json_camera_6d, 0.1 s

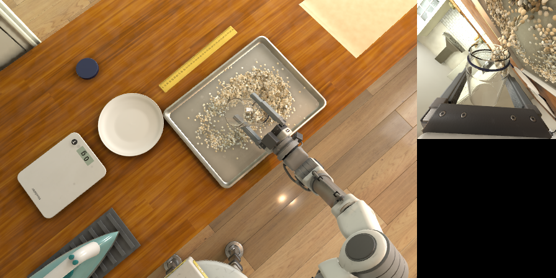R 105 -86 989, -66 -71 25, -50 65 57, 75. Camera 1062, 0 -22 -98
{"arm": {"position": [0.105, -0.086, 0.989], "rotation": [0.570, -0.254, 0.781, -0.495, 0.652, 0.574], "gripper": 0.075}}

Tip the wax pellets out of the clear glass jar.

{"arm": {"position": [0.066, -0.053, 0.979], "rotation": [0.537, -0.241, 0.809, -0.519, 0.662, 0.542], "gripper": 0.065}}
